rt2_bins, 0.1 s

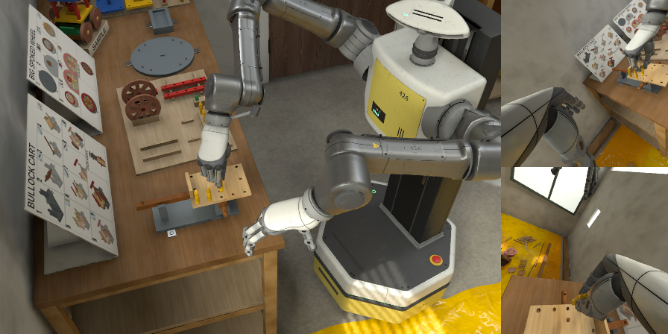R 688 11 167, 3 3 -100, 69 72 4, 1, tips 16 37 134, 18 61 135, 7 49 68, -11 47 60. L 689 322 292, 0 0 -100, -86 52 0, 104, tips 9 10 133, 25 -112 135, 7 -113 135, -11 -113 131. Base. Camera 996 826 1174, -29 -60 -74, -88 47 -3

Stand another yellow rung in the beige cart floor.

0 128 128 125 128 128 128 255 128 128 128 128 128 128 128 128 128 128 128 128 128 128 128 128 128 128 0 128 128 128 128 128 128 128 128 128 128 128 128 128 128 128
